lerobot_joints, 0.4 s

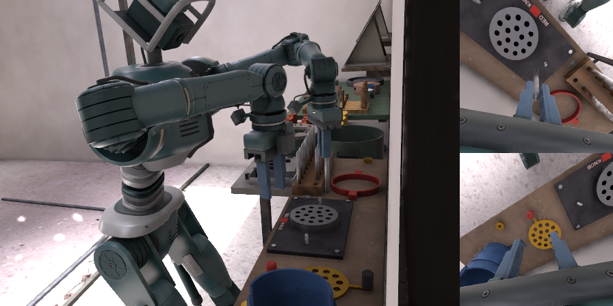R joints 121 58 -108 121 -73 89 -102, 374 -232 200, 1 0 -100, 30 95 0, 44. L joints 108 30 -101 104 -76 85 -79, 429 94 168, 0 1 -100, -49 87 1, 11. Torso joints 406. Base. Camera 585 -1039 540, -33 90 -30, 94 32 -8
{"right_j1.pos": 120.6, "right_j2.pos": 58.4, "right_j3.pos": -108.2, "right_j4.pos": 121.5, "right_j5.pos": -72.8, "right_j6.pos": 88.8, "right_j7.pos": -102.3, "right_grip.pos": 40, "left_j1.pos": 107.6, "left_j2.pos": 30.4, "left_j3.pos": -101.4, "left_j4.pos": 104.1, "left_j5.pos": -76.2, "left_j6.pos": 84.7, "left_j7.pos": -79.0, "left_grip.pos": 10, "t1.pos": 406.0, "forward.pos": 0.0, "left.pos": 0.0, "turn_left.pos": 0.0}

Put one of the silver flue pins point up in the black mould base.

{"right_j1.pos": 120.6, "right_j2.pos": 58.5, "right_j3.pos": -108.2, "right_j4.pos": 121.5, "right_j5.pos": -72.8, "right_j6.pos": 88.8, "right_j7.pos": -102.3, "right_grip.pos": 40, "left_j1.pos": 104.6, "left_j2.pos": 16.7, "left_j3.pos": -100.2, "left_j4.pos": 92.6, "left_j5.pos": -76.8, "left_j6.pos": 83.9, "left_j7.pos": -76.6, "left_grip.pos": 0, "t1.pos": 406.0, "forward.pos": 0.0, "left.pos": 0.0, "turn_left.pos": 0.0}
